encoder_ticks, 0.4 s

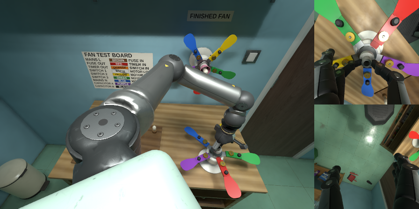R joints -37 144 47 102 -75 38 54, 522 -270 459, 0 0 -100, 0 100 0, 126, tips 0 -75 145, 23 74 147, 0 74 147, -23 74 147. L joints 86 46 -104 96 -72 -7 149, 537 273 154, 5 1 -100, -99 -16 -5, 17, tips 0 18 144, 23 -82 144, 0 -17 146, -23 -87 141. Torso joints 877. Base. Head 64 42. Camera 92 75 790, 32 66 -67, 90 -44 0
1623,3682,2583,3206,1190,2476,2667,126,0,-75,145,23,74,147,0,74,147,-23,74,147,3032,2574,862,3144,1229,1969,3743,17,0,18,144,23,-82,144,0,-17,146,-23,-87,141,877,0,0,2048,2774,2530

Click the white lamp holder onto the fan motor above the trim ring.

1623,3682,2583,3205,1190,2477,2666,126,0,-75,145,23,74,147,0,74,147,-23,74,147,3032,2575,863,3144,1228,1970,3743,3,0,6,139,23,-82,144,0,4,137,-23,-89,140,877,0,0,2048,2774,2530
